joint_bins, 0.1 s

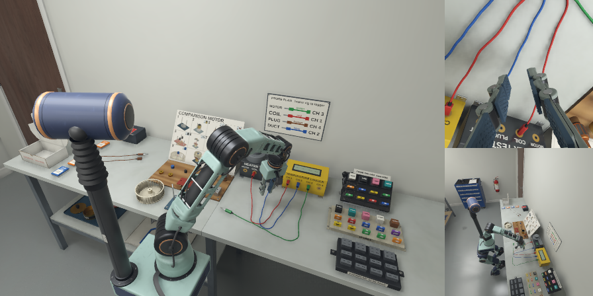R joints 62 26 39 100 -4 53 -69, 488 -208 100, 18 16 -97, -70 71 -1, 29. Torso joints 283. Base. Camera -459 -379 909, 79 32 -53, 38 -92 0

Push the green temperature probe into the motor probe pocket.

136 122 140 140 129 128 114 54 128 128 128 128
